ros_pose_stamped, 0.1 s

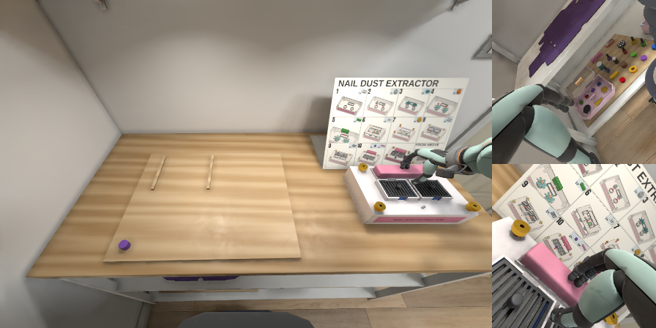R 501 -473 898, 3 0 -100, 100 -3 3, 41, tips 13 12 104, 18 66 105, 4 66 105. L 68 332 468, 0 0 -100, -100 0 0, 81, tips 13 10 103, 18 -89 104, 3 -89 105. Base. Head 0 38. Camera 164 4 1313, 67 0 -75, 0 -100 0
right_pose: {position: {x: 0.5010, y: -0.4726, z: 0.8985}, orientation: {x: 0.719, y: 0.695, z: 0.010, w: 0.012}}
right_gripper: {position: 0.0412}
right_thumb: {thumb_x: 0.0126, thumb_y: 0.0120, thumb_z: 0.1044}
right_index: {index_x: 0.0176, index_y: 0.0656, index_z: 0.1050}
right_middle: {middle_x: 0.0037, middle_y: 0.0660, middle_z: 0.1049}
left_pose: {position: {x: 0.0678, y: 0.3325, z: 0.4683}, orientation: {x: -0.707, y: 0.707, z: -0.001, w: 0.000}}
left_gripper: {position: 0.0806}
left_thumb: {thumb_x: 0.0127, thumb_y: 0.0103, thumb_z: 0.1033}
left_index: {index_x: 0.0178, index_y: -0.0890, index_z: 0.1043}
left_middle: {middle_x: 0.0034, middle_y: -0.0895, middle_z: 0.1053}
base: {forward: 0.0000, left: 0.0000, turn_left: 0.000}
head: {pan: 0.000, tilt: 0.662}

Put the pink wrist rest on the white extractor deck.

right_pose: {position: {x: 0.4998, y: -0.4721, z: 0.8938}, orientation: {x: 0.717, y: 0.697, z: -0.009, w: -0.008}}
right_gripper: {position: 0.0463}
right_thumb: {thumb_x: 0.0124, thumb_y: 0.0118, thumb_z: 0.1044}
right_index: {index_x: 0.0206, index_y: 0.0714, index_z: 0.1061}
right_middle: {middle_x: 0.0027, middle_y: 0.0700, middle_z: 0.1069}
left_pose: {position: {x: 0.0693, y: 0.3316, z: 0.4689}, orientation: {x: -0.707, y: 0.707, z: 0.001, w: 0.000}}
base: {forward: -0.0001, left: 0.0001, turn_left: 0.000}
